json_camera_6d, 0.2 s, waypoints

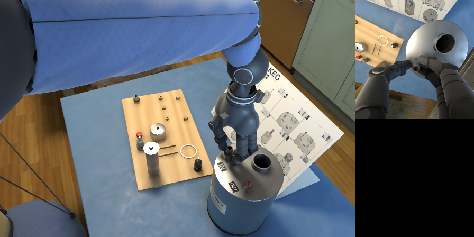R 130 79 739, -1 68 73, 61 59 -54, 14, tips 0 -19 176, 15 16 178, -15 17 178. Base. Camera 845, 0 -68 -73
{"arm": {"position": [0.130, 0.079, 0.739], "rotation": [0.795, -0.441, 0.415, 0.606, 0.585, -0.539], "gripper": 0.014, "thumb": [0.000, -0.019, 0.176], "index": [0.015, 0.016, 0.178], "middle": [-0.015, 0.017, 0.178]}, "base": [0.000, 0.000, 0.000]}

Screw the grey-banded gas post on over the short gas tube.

{"arm": {"position": [0.131, 0.081, 0.740], "rotation": [0.796, -0.442, 0.415, 0.606, 0.585, -0.539], "gripper": 0.001, "thumb": [0.000, -0.009, 0.172], "index": [0.015, 0.009, 0.175], "middle": [-0.015, 0.008, 0.174]}, "base": [0.000, 0.000, 0.000]}
